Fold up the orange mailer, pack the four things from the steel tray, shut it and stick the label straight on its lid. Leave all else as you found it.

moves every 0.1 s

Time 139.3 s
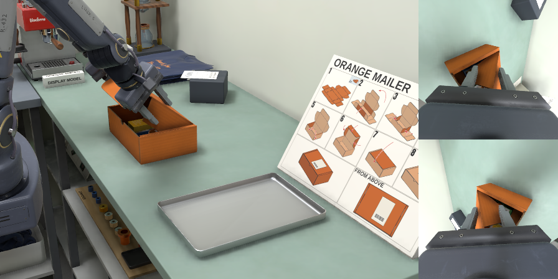C524 R470627569544579544444562444048e409521506 L446627614560579511578439512047e358522606

hold
hold
R505496490
R510490480499500501523
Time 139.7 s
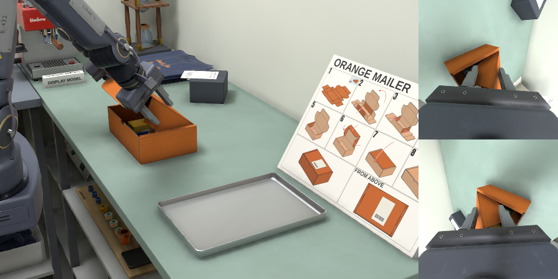C524 R471626566543579543444561444048e410521504 L446626615561579511578438512047e358522606

R509480476496503506500
R502471479491506512500
R492467487487508517500
R484469496485509521500
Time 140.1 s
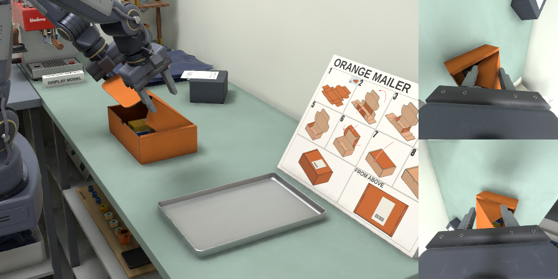C524 R471614559530591528429541443066e411522489 L447626614561579511578438512047e359522606

R479478509485509522500
R476487520484509522500e513502543
R475495527484509522500 Le500501503
R475498530485509521500
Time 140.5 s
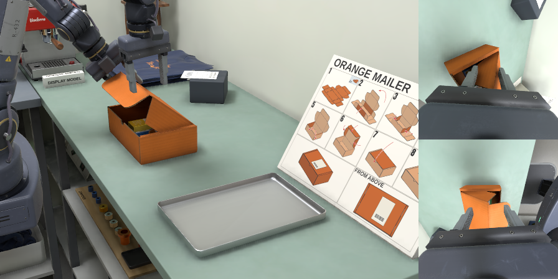C524 R461609568500600503414502448071e416523504 L447627615561579511578438512047e359522607

R475500533489507515500
R476502536493504509500
R478510535
R482520530
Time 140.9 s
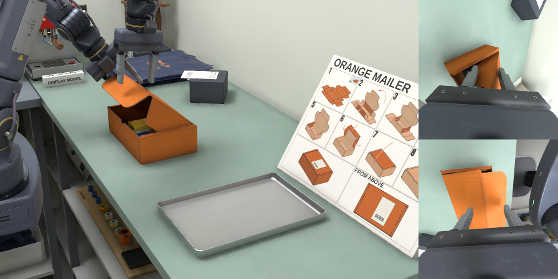C524 R452612583489599494412487453071e420528522 L447627615561579511578438512047e358522607

R490523517500500500500
R495521506 L499499501
R499513500 L495496508
L492492518500500500540
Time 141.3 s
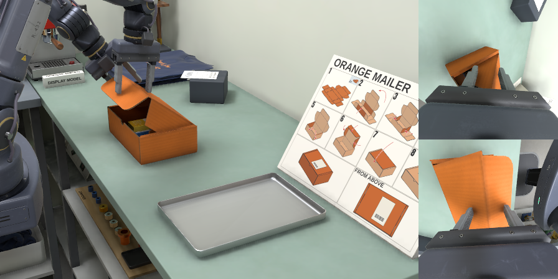C524 R450619586489599494412487454071e421530527 L445626617560579511578439512047e357522609

R499502498 L498492527498499501540
L507495533497498503540e498509527
L519499533495497506540
L532504529491495510540
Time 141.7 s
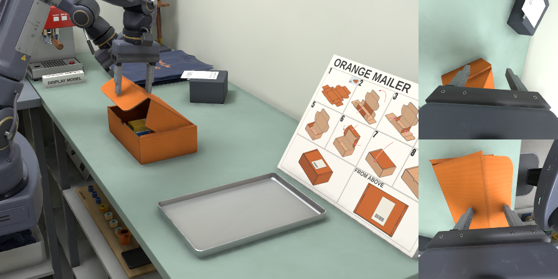C524 R450619586489599494412487454071e421530527 L451624631554584508581445519087e355526621

L541508525488493514528
L544508523487493515500
L544508520487493515500
L544509516487493514500
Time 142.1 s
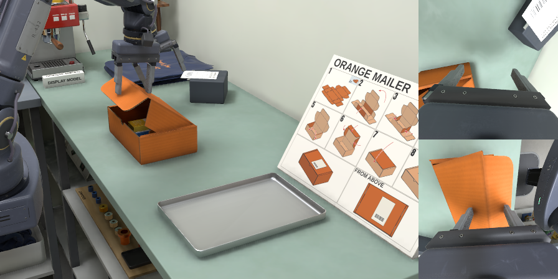C524 R450619586489599494412487453071e421530527 L470629641534594495588470537110e375539632

L542511504488493513500
L535514481490494511500
L529516463493495508500
L526519454497497504500
